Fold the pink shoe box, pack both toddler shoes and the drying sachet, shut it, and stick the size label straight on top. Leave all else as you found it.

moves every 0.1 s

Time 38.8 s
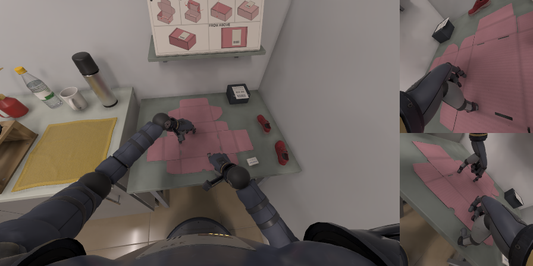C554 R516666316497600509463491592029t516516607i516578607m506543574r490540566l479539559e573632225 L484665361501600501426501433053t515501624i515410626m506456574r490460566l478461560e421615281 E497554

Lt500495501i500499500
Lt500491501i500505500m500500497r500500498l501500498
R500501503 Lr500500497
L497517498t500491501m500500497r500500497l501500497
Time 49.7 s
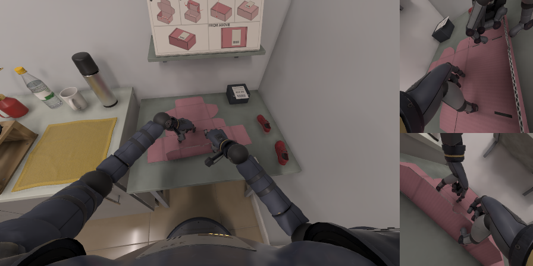C554 R512655345485594531458465584026t515518611i516574610m506544573r490540565l479539559e577631248 L484665363499600501426500433057t514503624i512406625m506456569r490460562l479461556e422615282 E497554

R492508537t500497496i500504497r500500501l500500501
R493516532498500499500t499497496
R495521525496500498500
R497523519496500498500t499500498
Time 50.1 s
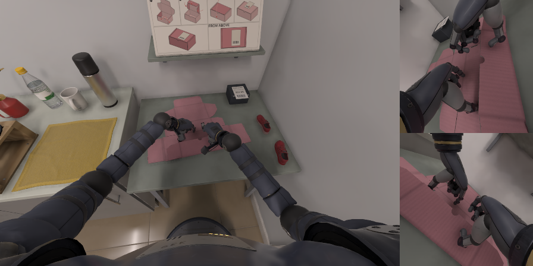C554 R509659357486595528457469585030t516515607i516578607m506544574r490540566l478539560e572630260 L484666363499600501426500433056t514502624i511406625m506456569r490460562l479461556e422615282 E497554

R497528515497500499500 Lm500500501
R497528512497500499500 Lt504496501i503504501
L496524498i503503501r500500501l500500501
Lt506497501m500500501
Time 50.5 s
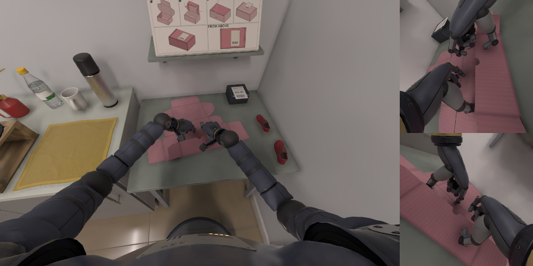C554 R508661361488596525457472586027t515518606i516578607m506544574r490540566l478539560e570629265 L483666363499600502426500433055t510501623i513405625m506456570r490460563l478461557e421615284 E497554

R499524509t501496500 Lr500500501
R504516503501501502500t501495501i499501501 Lt505498501m500500501r500500501l501500501
R512502493502502505500t502495501 Li502503500m500500501r500500501
R520490483502503506500t501491504i499503504 Lm500500501r500500501
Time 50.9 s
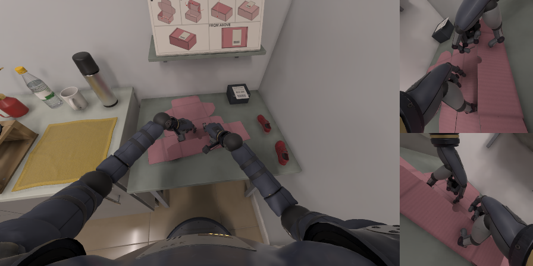C554 R512659356485595526460470587032t516514607i516579609m506544574r490540566l478539560e573630259 L484665362500600501425501433056t512503624i515407625m506456572r490460564l479461558e422615281 E497554

R524482477503504506500t500493504e525501468 L497524496i500501500m500500501
R524486475502504504500t499494507i500504506 Lr500500501
R523493479500504502500t499499505i500503504 L496524495m500500501
R522498484499504502500t499499506i500504506 Ll500500501
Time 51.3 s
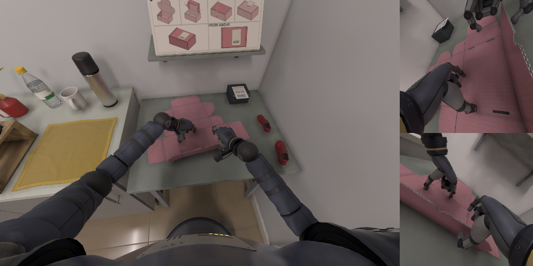C554 R521653347482594530466466588040t515508614i515583615m506544574r490540566l478539560e582630247 L484665362500600502425501434056t511503623i514407625m506457573r490460565l479461558e421615282 E497554

R522500487499503502500
R522501491500503502500t500499504i500504506
R520502498501504502500t500498504
R518502504501505502500t500497505i500504506
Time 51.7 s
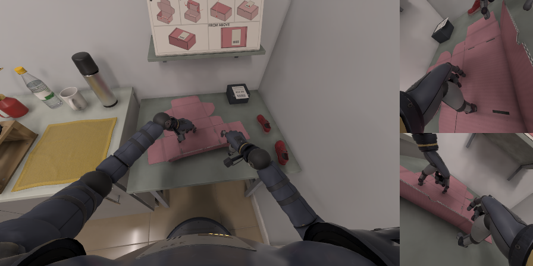C554 R531652342480593532473464589045t515506620i515589622m506544574r490540566l478539560e588628238 L484665362500600502425501434056t511503623i514407625m506457573r490460565l479461559e421615282 E497554

R519502506501505501500t499498505
R519502506501504501500t499496503i500503502
R518502506501504502500t502496501
R514502505501504502500
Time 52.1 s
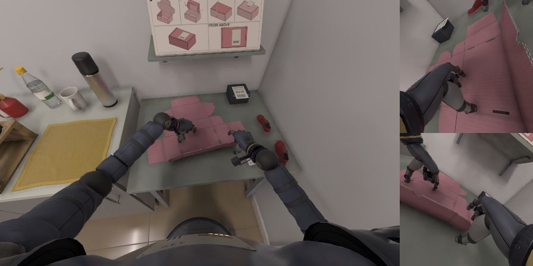C554 R539652343480591535480461590052t515501624i515593625m506544574r490540566l478539560e591627235 L484665362500600502425501434056t511503623i514407625m506457573r490460565l479461559e421615281 E497554

R507503504t500499500
R501502504
hold
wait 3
R499503503
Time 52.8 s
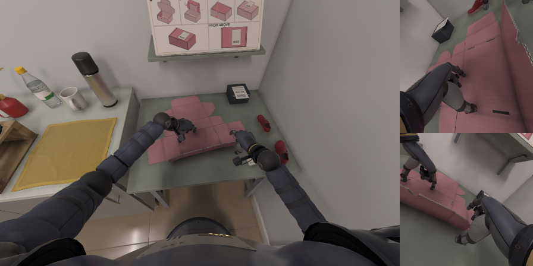C554 R540652343480591536481460590052t515501624i515593625m506544574r490540566l478539560e591627234 L484665362500600502425501434056t511503623i514407625m506457573r490460565l479461559e421615282 E497554

hold
hold
hold
R497502495499501499500t500503500i500497500
R494502486498501498500t501510501i501491501m500500498r500500498l501500499
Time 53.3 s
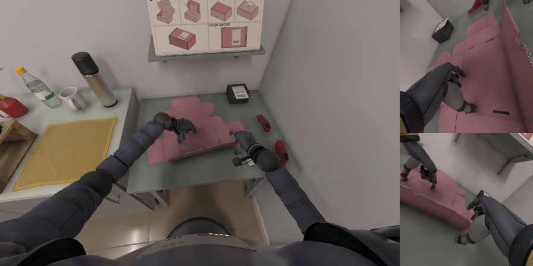C554 R540652342481591536482461590051t515501624i515592625m506544574r490540566l478539560e590627232 L484665362500600502425501434056t511503623i514407625m506457573r490460565l479461559e421615281 E497554

R492503482498501497500t500503499i500496497m499500500r500501500l501500500
R492503483499502497500t500503495i500497493m500500501r500500501
R490503485499501498500t500504496i500498498m500500501r500500501 L497524494498502500500
R487503488498500498500t501512499i501490501m500500497r500500498l500500498 L498524492498505500500
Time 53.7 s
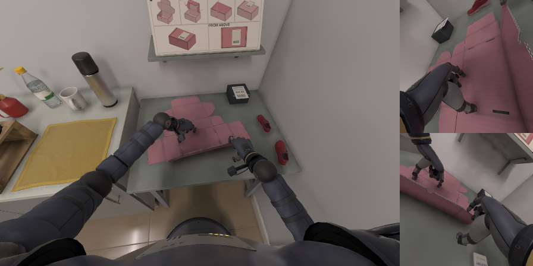C554 R537653333485593535482463591041t515508621i515586621m506544575r490540566l479539560e586628225 L484665362500600501425501434056t512502624i513407625m506457573r490460565l479461559e422615282 E497554

R480504493499498497500t500500497i500497493m500500499r500500499l500499500 L500524491498506500500
R473506499499495497500t500498494i500501495m500500501r500500501l500500501 L500524490498507499500
R468506503499493497500t499497492i499509501r500500501l500500501 L501524489498507499500
R466505505500493497500t500502492i500507505m500500501 L500524489499507500500
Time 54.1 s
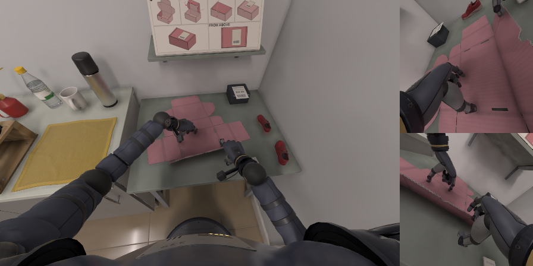C554 R526654330487593533475465590038t515511616i515585619m506544574r490540566l479539560e579630225 L485665361499600501419500441056t511502623i511405624m506457573r490460565l479461559e421614282 E497554

R465505506500493497500t500504492 L500524488499507499500
R467505505499493497500t500504497i500496499 L500524489498507499500
R480504504t500507501i501486498m500500498r500500498l500500498
R493502503500498500500t501502498i500497495m501500500r500500501l501500500 L498523491
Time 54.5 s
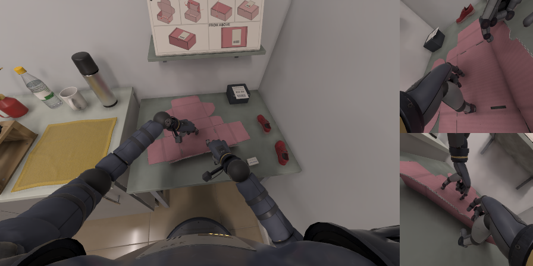C554 R513656331488594532465466588032t515516610i515582620m506544574r490540565l479539559e573633231 L486665359499600502415500447057t509502623i511404624m506457573r490460565l479461559e421614283 E497554

Ri500499492m500500501r500500501
Ri499502492m500500501r500500501l500500501
Ri500498493
Rt500502499i500498500
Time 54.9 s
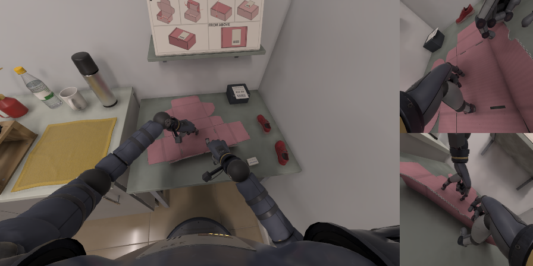C554 R513656331487594532465465587030t516517607i515580611m506544574r490540566l479539560e573632231 L486665359499600502415500448057t508502623i511404624m506457573r490460565l479461559e421614282 E497554

Rt500509498i501491499m500500497r500500497l500501498
R500501502t500499500i501498497m500500499r499500500l501500500
Rm500500501r500500501
Rl500500501
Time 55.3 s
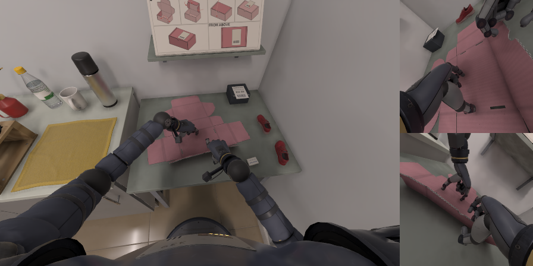C554 R513656331487594532465465587024t516520606i516575609m506544573r490540565l479539559e573632231 L486665359499600502415500448057t508502623i511404624m506457573r490460565l479461559e421614282 E497554

R500502502m500500501
hold
R500502505499498500500 L496524496
R500503511499494500500 L494525502
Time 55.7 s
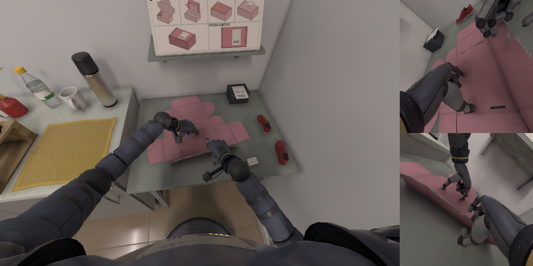C554 R513656332487594532464466587029t516516607i516577608m506544574r490540566l478539560e574632232 L486665359499600502415500448057t509502623i512404624m506457573r490460565l479461559e421614283 E497554

R501504515500492500500 L491525508
R501505517500491500500 L489526512
R500502519499492500500 L489527512
R500498522499495500500
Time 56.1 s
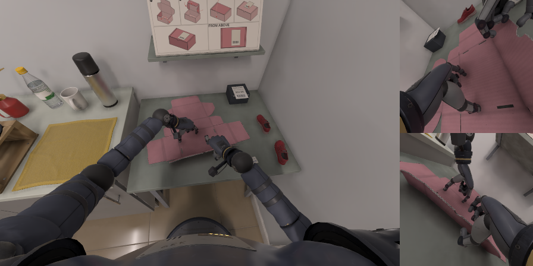C554 R513656338483594530453465581029t516516607i516577608m506544574r490540566l478539560e582630244 L485665364501600501414501449060t521507624i518406625m506457573r490460565l479461559e423612287 E497554

R497496526 L490527504
R494496530 Lt493491501i497503500
R492498532 Lt492490501i497504501m500500499r500500499l500500499
R491503534 Lm500500498r500500498l500500498
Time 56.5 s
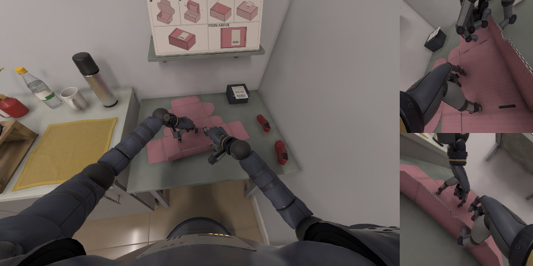C554 R511653348483594530452465581029t516516607i516577608m506544574r490540566l478539560e580629254 L485665364501600501414501449061t523507623i518405625m506456573r490460565l479461559e423612287 E497554

R491510534t499500500 Lt492490501
R492516531498500500500 Lt492488502i497507501m500500498
R493519526498500499500 Lt492483502i497511501m500500497r500499498l501499498
R495520521497500498500 Lt493481502i498514501m500500497r500500497
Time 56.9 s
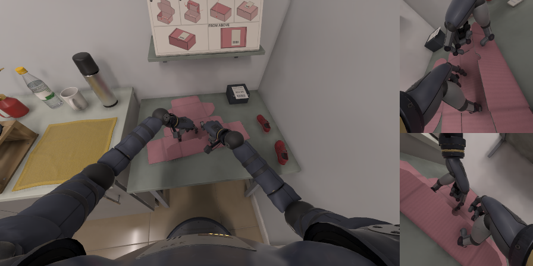C554 R508658359483594528452467581030t516515607i516577608m506544574r490540566l478539560e575628264 L485665364501600501414502449061t523507624i518406626m506456570r490460563l478460557e423612287 E497554

R496519516497500498500t499501500 Lt493478501i498515500m500500497r500500497l501499498
R497520512497500498500 Lt494477501i499517500m500500497r500500497l500500498
R498522510 L493527500m500500497l500500498
R498526511498500499500 Lt495481501i500515501m500500497r500499497l500500498
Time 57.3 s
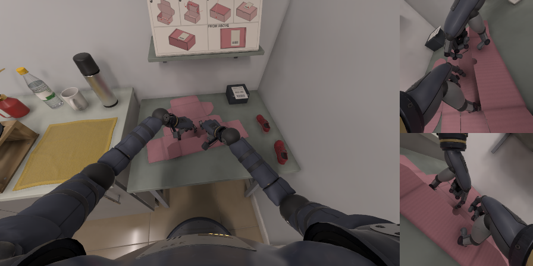C554 R507660363485596526451471582028t516517606i516577608m506544574r490540566l478539560e573628269 L484666366500600502415501448057t520504624i514407625m506456566r490459559l479460554e423612289 E497554

R497527511498499499500 Lt496485501i501510501l500499498
R498526510t499498501 Lt497489501i502507501m500499498
L495527501t497491501i502505501m500499500r500499500
Rt500497501 Lt497492501i502503501m500500502r500499501l501501501
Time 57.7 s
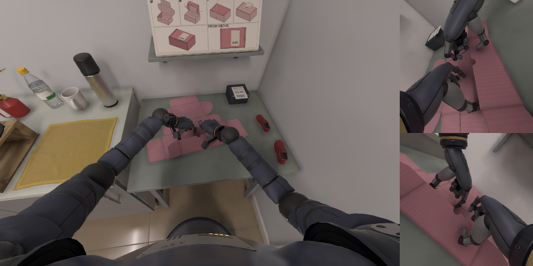C554 R507661364486596524450472582027t515518606i516577608m506544574r490540566l478539560e572627271 L483666366500600502415501447056t518503624i513408625m506456564r490458557l478459552e423612289 E497554

Lt497493501i502502501m500500504r500500503l501501502
Rt500496502 Lt497494501m500501504r500501503l501501503
Li502501501m500500504r500501503l500501503
R499520507t500496502 Lt497495501m500500503r500501503l500501503
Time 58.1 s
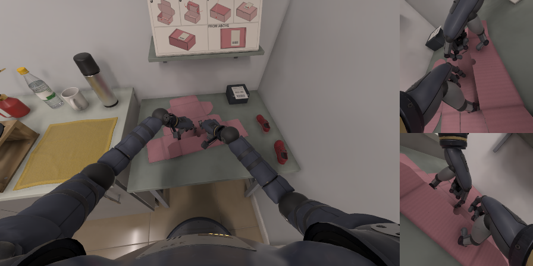C554 R507660364486596524450472582028t515517606i516577608m506544574r490540566l478539560e572627271 L483665366500600502415501447056t518503624i513408625m506456569r490459561l479460555e423612289 E497554

R500510503500498501500 Li502500500m500500503r500500503
R502501497502498502500 Li501501500l500500502
R504494490504499504500t501496501 Lt496492501i501501500l500500501
R507490485504499504500 L492518497
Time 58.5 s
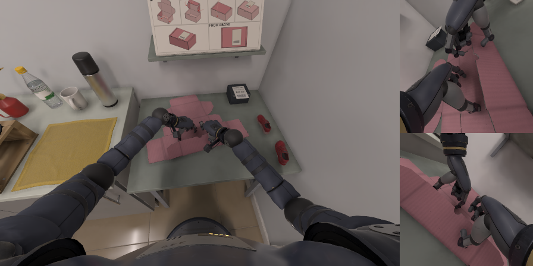C554 R508657358483595527449468580032t516513608i516577608m506544574r490540566l478539560e576628265 L484665365501600501415501448057t520504624i515409625m506456571r490459563l478461557e423611287 E497554

R510493482502500502500t501499500 L488502494499500500500t495492501i500499500
R510496482501502501500t500499501i499502501 L480492489502498496500
R510496484500502500500 L469489482505495492500t497500500i500501500
R510494485498502499500t499498503i499504504 L464491474506494491500t499502500i500498500m500500503r500500502l500500502
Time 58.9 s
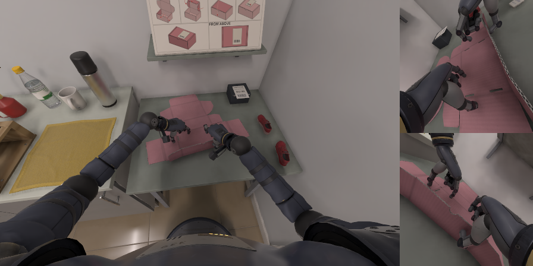C555 R513654349483594528451467581034t516512609i516579609m506544574r490540566l478539560e582628254 L474662357507600505418509444050t516498625i515409625m506456571r490459563l478461558e413614276 E497554

R511494489497503499500t499499503 L467496475506494491500
R508497496t499500502 L481500487
R503501500499501499500i500500501 L494502497501499498500r500501501
Rt500501500 Ll501500500
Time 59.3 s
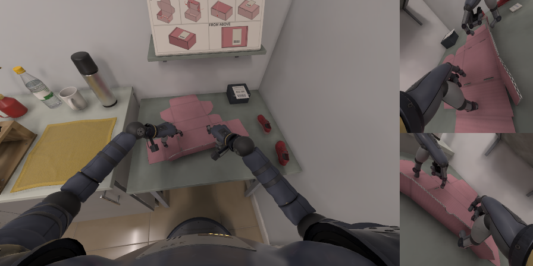C555 R516653347485595526453470583036t515512611i515582612m506544574r490540566l478539560e583628252 L467662352513599510421517441053t515500625i515407625m506456574r490460566l478461559e403615265 E497554

hold
hold
R501498497 L497499497501500499500
R503497496500501500500t500498503i500502503 L495500495501499499500
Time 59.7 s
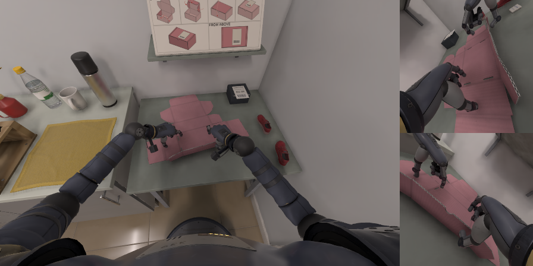C555 R516653347485595526453470583035t515512611i515582612m506544574r490540566l478539560e583628252 L467661352514598511421518441053t515500625i515407625m506456574r490460566l479461559e403615265 E497554

R507496495499502499500 L495505495501499498500
R510495495497503498500t500497504i500504505 L496510495502500498500
R512494495497504498500t500498504i500503505 L497508497
R513496495497504498500t500498504i500503505 L498507498500500500500
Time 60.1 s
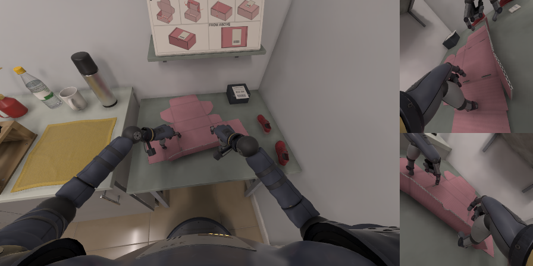C555 R521650344488596524457474586041t515508617i515587619m506544574r490540566l478539560e584628251 L465662351516598513422521441052t515498625i515407625m506456574r490460566l479461559e401616262 E497554

R515500497495504498500t500497506i500502505
R517502498493505497500t500498504i500502504
R519504498492506497500t498496505i500503504 L499506499500500499500
R520506498492506497500t501497503 Lt499502499
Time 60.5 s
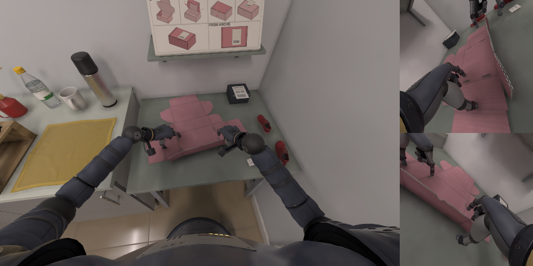C555 R529651342494599514464484592048t514504623i515591625m506544574r490540566l478539560e586627251 L465662351516598513422520440051t515498625i515407625m506456574r490460566l479461559e401616262 E497554

R521507499491507496500t500495502i500503501 Lt499503499
R520506498492507496500t502497500
R511504492495506498500t500498500
R502501485498506499500 Lt499504500
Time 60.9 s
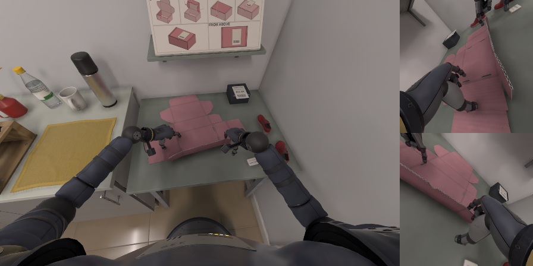C555 R535653339498600505473495596052t515501624i515593625m506544574r490540566l478539560e587627250 L465662350516598513422520440052t515499624i515407625m506456574r490460566l479461559e401616262 E497554

R497500482500507500500
R497501481500507500500
R497501481500507500500
R497501482500507500500
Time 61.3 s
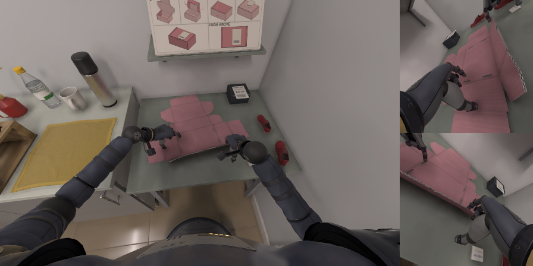C555 R535653331499600506483494598053t515501624i515594625m506544574r490540566l478539560e585629243 L465662351516598513422521440053t515500624i515407625m506456574r490460566l479461559e401616262 E497554

R497501482499506500500
R497501482499506499500
R498501482500507499500i501498501
R498501483500506500500
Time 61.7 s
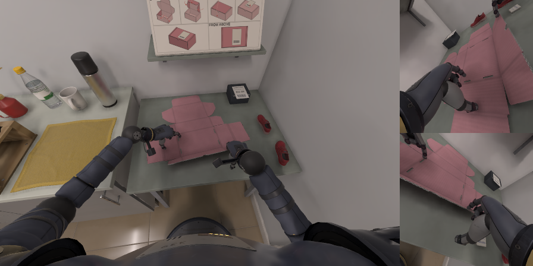C555 R534653323500600506493494600053t515501624i515595625m506544574r490540566l478539560e582630235 L465662351516598513422520440054t515501624i515407625m506456574r490460566l479461559e401616262 E497554

R498501489i501497501
R499501497499501500500
Ri500497500
Lt499500500
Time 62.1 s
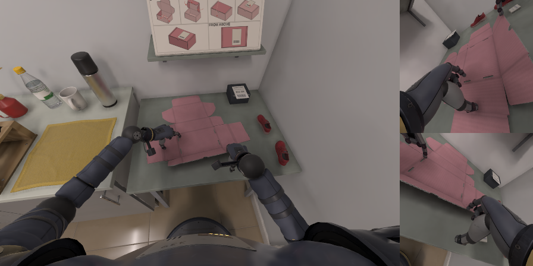C555 R533653321499600505495495600052t515501624i515593626m506544574r490540566l478539560e580631232 L465662351516598513422520440055t515501624i515407625m506456574r490460566l479461559e401616262 E497554

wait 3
Lt500499500
R500500500
R500500499
L500506499
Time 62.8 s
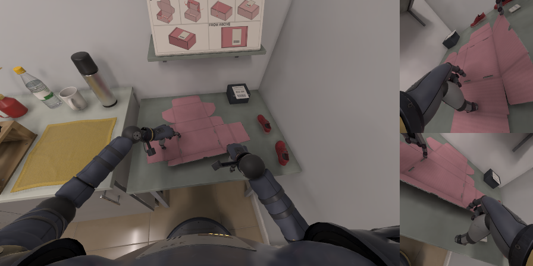C555 R534653320500600505495495600052t515501624i515593625m506544574r490540566l478539560e581631232 L465662351516598513422520440054t515501624i515407625m506456574r490460566l479461559e401616262 E497554

Lt500499500
Ri500499500
Lt500498501
R503495510500496500500
R509486526499489500500i499500500
R514482539498486499500i500501500
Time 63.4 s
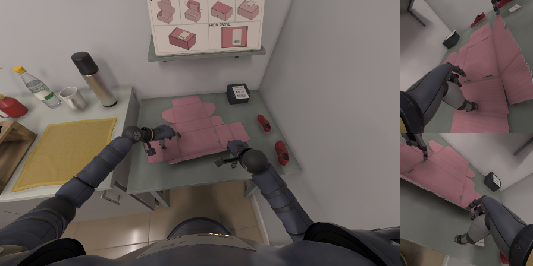C554 R535651324499600505490495599052t515501624i515592625m506544574r490540566l478539560e584630238 L465662351516598513422520440053t515500625i515407625m506456574r490460566l479461559e401616262 E497554

R516484544498488499500
R515489545498491500500 Lt500498500
R513493545497494500500
R513496547497496499500
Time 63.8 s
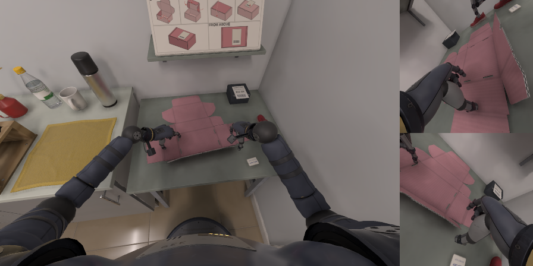C555 R542645345500600501473499596052t515501624i515593625m506544574r490540566l478539560e589625258 L465662351516598513422520440054t515500624i515407625m506456574r490460566l479461559e401616262 E497554

R513498548497497499500
R513501547497498499500 Lt500498500
R513505545497498499500 Lt500497500
R511512542496499499500
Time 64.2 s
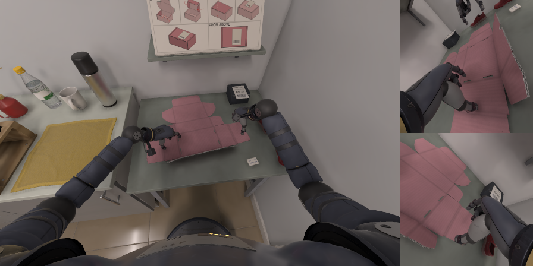C555 R548645365502600495469505595052t515501624i515593625m506544574r490540566l478539560e586618275 L465662350516598513422520440054t515500624i515407625m506456574r490460566l479461559e401616262 E497554

R509522538495500498500
R507529532495500498500
R506530523496500498500
R504528513
